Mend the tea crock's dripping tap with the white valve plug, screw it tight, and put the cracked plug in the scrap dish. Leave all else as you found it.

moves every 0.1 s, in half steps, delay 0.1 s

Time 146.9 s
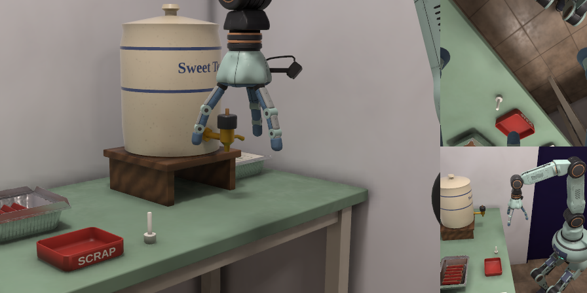C512 R512551505501600500464500407142t500418647i571541647m429541647e566466442

hold
B500498500
B500493500
B501487500
B501480500
B501475500
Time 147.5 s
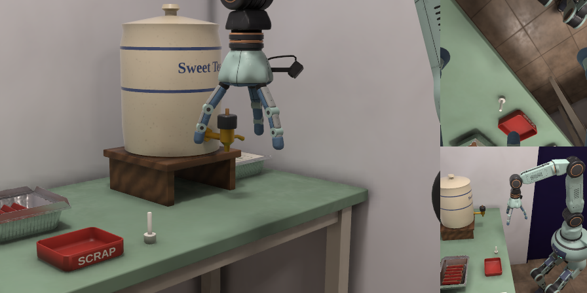C512 R513551509501600500464500407142t500418647i571541647m429541647e567466445

B502470500
B502467500
B502466500
B502466500
B502466500
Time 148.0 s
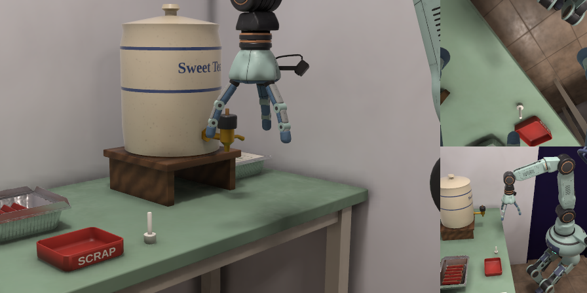C512 R518551525501600500464500407142t500418647i571541647m429541647e572466460

B501469500
B501473500
B501478500
B501483500
B501489500
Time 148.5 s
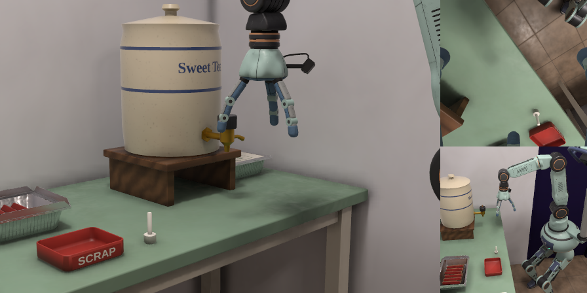C512 R523551540501600499464500407142t500418647i571541647m429541647e577466476

hold
hold
hold
R498498504500510500500t500512500i490494500m510494500 B500499500
R500494509499524502500
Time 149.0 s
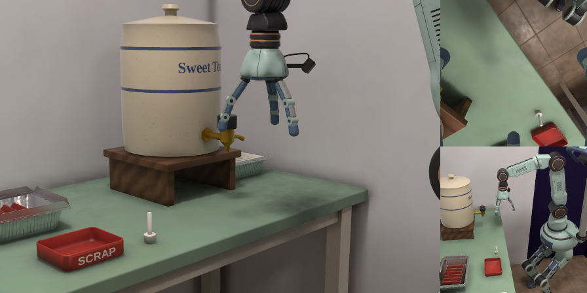C512 R523551541501600500463500407142t500419647i570541647m430541647e578466478

R499490515499542502500t500511499i491495499m509495499
R496484518500556504500t500507499i491495499m509495499
R494482521502566505500t500506500i490495500m510495500
R497482523501570503500t500505500i490494500m510494500
R496482522501572503500t500506500i489494500m511494500
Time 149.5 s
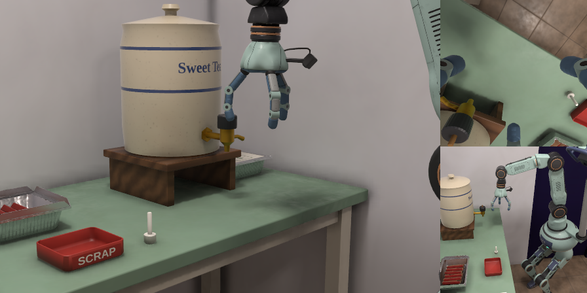C512 R522548546498600501425499434110t500435647i554531647m446531647e577466480

R496482522503572504500t500507500i490494500m510494500
R496480522503572504500t500508500i490494500m510494500
R496482522503572504500t500508500i490494500m510494500
R493482523503572504500t500509500i490494500m510494500
R494482521504570502500t500509500i496497500m504497500
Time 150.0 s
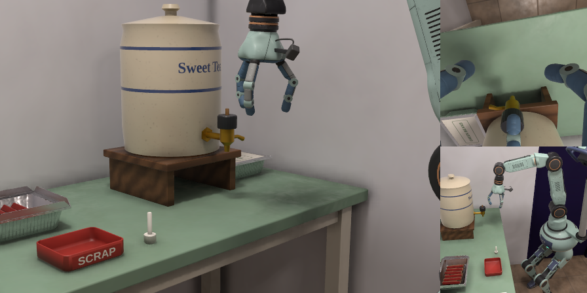C512 R521543552497600505400497495080t500446647i539522647m461522647e576467481

R494482521504572502500t500510500i496497500m504497500
R494482521504572502500t500512500i497498500m503498500
R493482523504572500500t500502500i495497499m505497499
R493482523504570500500t500509498i485492496m515492496
R493484523504568500500t500503499i497499499m503499499
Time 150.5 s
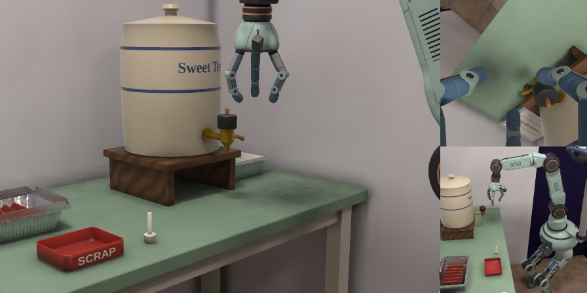C512 R520538559501600510419495558061t500459647i532518646m468518646e574468485

R490484524503566499500t500512498i489494497m511494497
R481490529503558499500t500500501i507504502m493504502
R472498533502548501500
R467504535500538500500
R465506534500530500500
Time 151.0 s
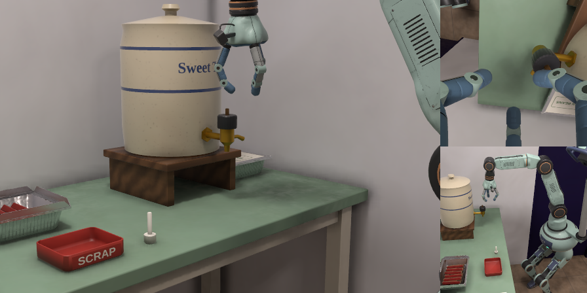C512 R515535566507599510460494591054t500464646i530517646m470517646e567472492

R471504526500520500500
R483502516500512500500
R492502507502506501500
hold
hold
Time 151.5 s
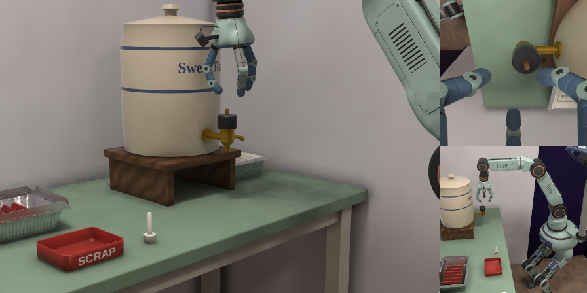C512 R510536571509599509474494596058t500463646i532518646m468518646e561477500

hold
R494504504500502500500t500502500i497498500m503498500
R488508507500504500500t500506499i492495498m508495498
R481520511498504499500t500503499i497498499m503498499
R479530510499504502500t500499500i501501500m499501500
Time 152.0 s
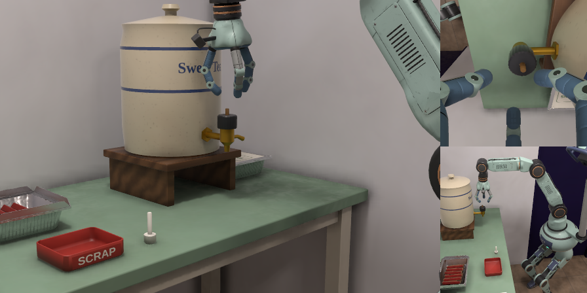C512 R508537572509599509475494597049t500467646i528516646m472516646e560478501

R485540508499504502500
R494548504t500498501i503502501m497502501
R499550502
R500546500
R501534498
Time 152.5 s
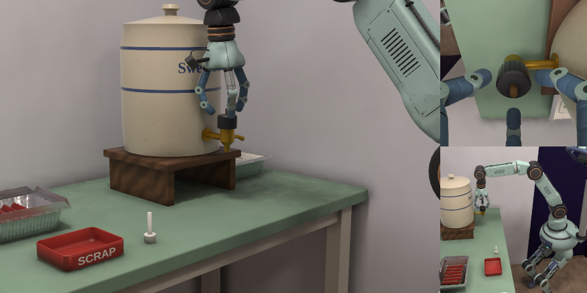C512 R506549574509599508477494597055t500464647i530518646m470518646e557481504

R500524500
hold
hold
Rt500506500i495497500m505497500
Rt500512500i490494500m510494500
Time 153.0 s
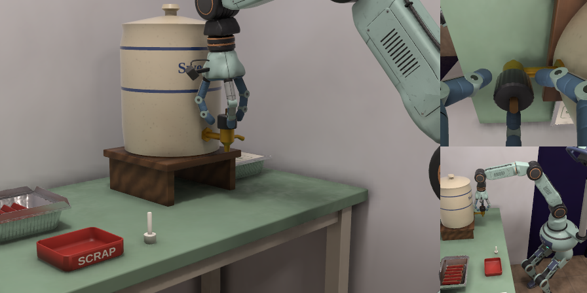C512 R505553574509599508477494597055t500465647i530518646m470518646e557481504

Rt500511500i490494500m510494500
Rt500506498i493496498m507496498
Rt500511495i485492493m515491493
R500502500t500518491i477487487m524486486
Rt500518492i477487487m524486487
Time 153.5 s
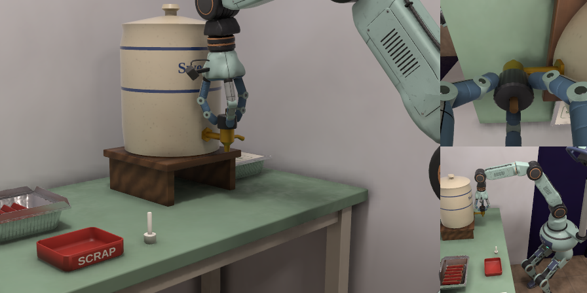C512 R505553574509599508477494597038t500474646i523513646m476513646e557481504

Rt500519492i476486487m526486486
Rt500520491i475485486m527486485
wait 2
R501498498501464498500
R503498499501428498500
R503498499502402501500
R503496499502390501500i478480486m530491485
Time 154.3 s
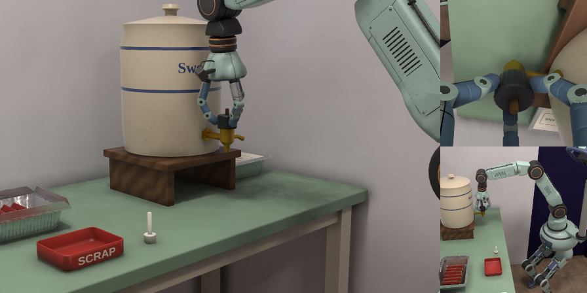C512 R506553574507599510453494588037t500475645i521516646m474510646e558480503

R502496501503386499500t500518492i481478486m531493485
R502496501501384498500
R502496501500382500500
R501496498500382500500t500519491i476481485
R501496498503384499500
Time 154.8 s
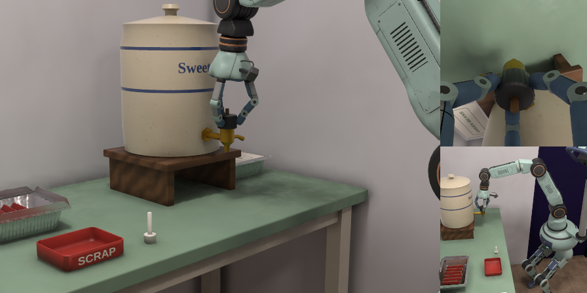C512 R506553574493599509400494493037t500475645i523514646m477512646e562477500

R501496498503382499500
R501494498502382501500
R500494500500382500500
R502494501501384498500
R502494501502384501500m528492485
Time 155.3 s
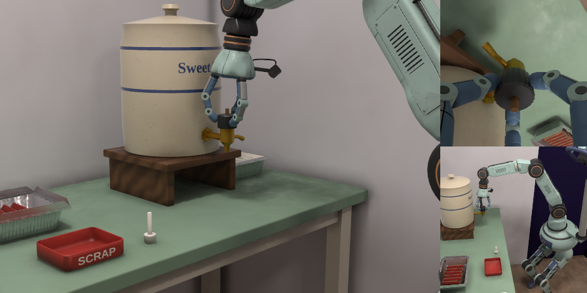C512 R506553574488599498460494409037t500474646i524514646m477512646e562478504

R503494499502398501500
R503494499502414501500
R503494499500448500500
hold
hold
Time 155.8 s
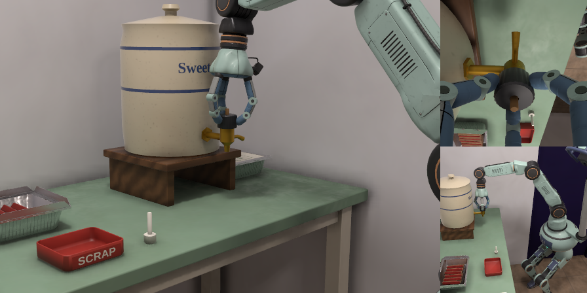C512 R505553574492599491531493405037t500474646i524513646m477512646e560482509

hold
Rt500510496i487490494m515495494
Rt500501500i499500500m501500500
Rt500498500i502501500m498501500
Rt500496500i503502500m497503500
hold
Ri502501500
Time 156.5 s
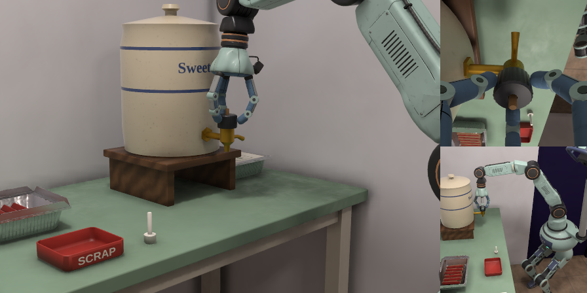C512 R506552574492599491531494405044t500470646i526515646m474514646e560482509

Rm498501500
Rt500499500i501501500m498501500
R500502500500518500500t500498500
R500502500500552500500m499501500
R501500498500584500500i501500500
R502498496500602500500
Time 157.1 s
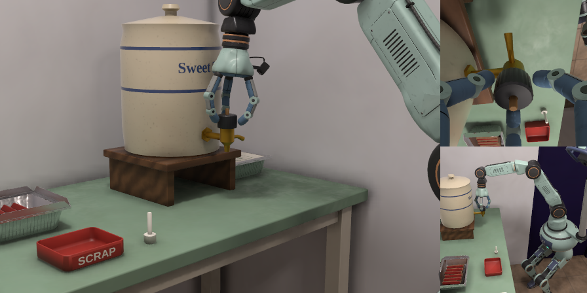C512 R506552574490599493506494400049t500468646i528516646m472516646e561481508

R499500497500614500500
R499500497499616502500
R499500497499616502500
R501500498498616499500
R498500499498616499500
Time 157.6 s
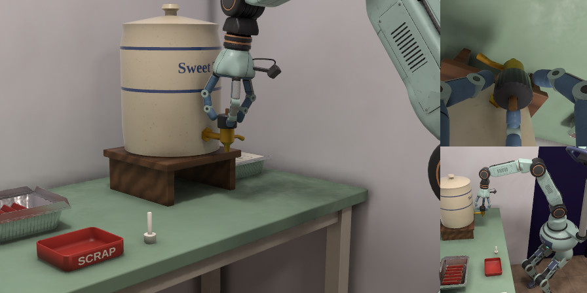C512 R506552574489599506416494445050t500467646i529516646m472516647e563477501

R498502499499616502500
R498502499499616502500
R496500498500616500500
R497502501498618499500
R497502501499616502500
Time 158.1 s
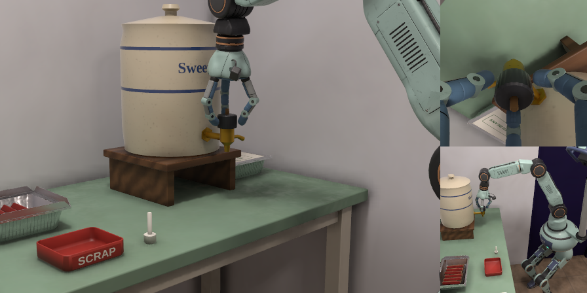C512 R506552574500599512413494548050t500467646i529516646m472516647e561477500

R499502502500610500500
R498500499500596500500
R498500499500570500500t500510500i491495500m504498500
R500500500499532502500
Rt500504500i496498500m504498500
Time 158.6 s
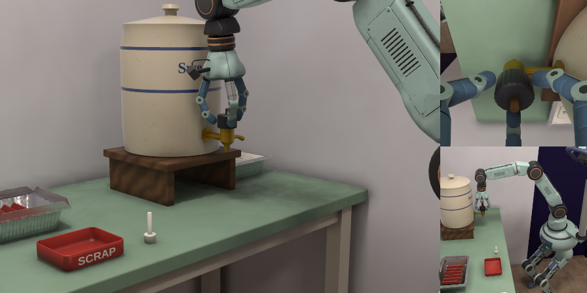C512 R506553574509599509476494597043t500472646i525514647m473515647e557481503

R502500501500500500500t500498500i500501500m504498500
Rt500508497i488493495m510494496
Rt500517493i478487489m519489491
Rt500518493i477487489
R500500500
R500500500500482500500
R500500500500448500500
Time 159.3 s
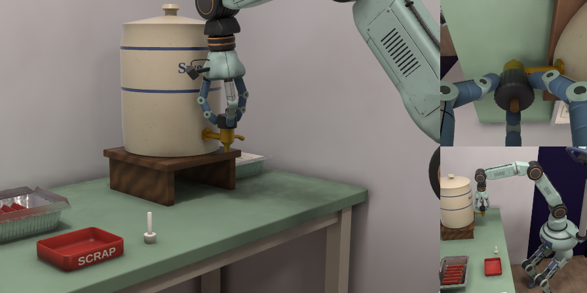C512 R506553574509599508476494597037t500474646i523513646m476513646e557481504

R503498499500418500500i479487490m519490491
R503498499501398498500
R502498501503386499500t500517493i478486489m521490490
R502498501502384501500t500519492i476485486m523488488
R502498501500384500500t500521490i473484484m526487486
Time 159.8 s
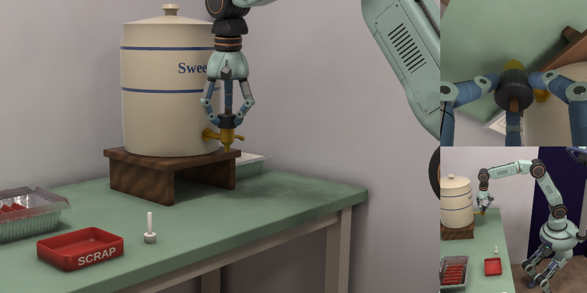C512 R506553574501599512416494554037t500474646i523513646m476513646e561478500

R502496501501382498500t500522490i472484483m527486485
R502496501503380499500
R502496501502384501500
R499496502502384501500
R499496502503384499500
